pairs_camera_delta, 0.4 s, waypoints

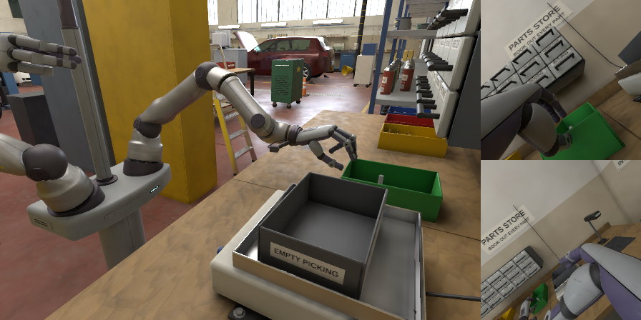R -344 -207 563, 89 6 45, 41 29 -86, 106, tips 16 -12 136, 28 115 137, 6 116 138, -11 31 88. L 293 1 771, 67 73 -11, -54 59 60, 30, tips 17 -28 136, 25 -75 138, 5 -74 137, -11 -31 88. Camera 391, -2 -92 -39

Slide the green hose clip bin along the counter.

R: thumb thumb_x=+0 thumb_y=+0 thumb_z=+0 ring ring_x=+0 ring_y=+0 ring_z=+0 | L: position x=+8 y=+30 z=+12 rotation rx=+0.0 ry=+0.0 rz=-0.1 grip=-1 thumb thumb_x=+0 thumb_y=+0 thumb_z=+0 index index_x=+0 index_y=+1 index_z=+0 ring ring_x=+0 ring_y=+0 ring_z=-1
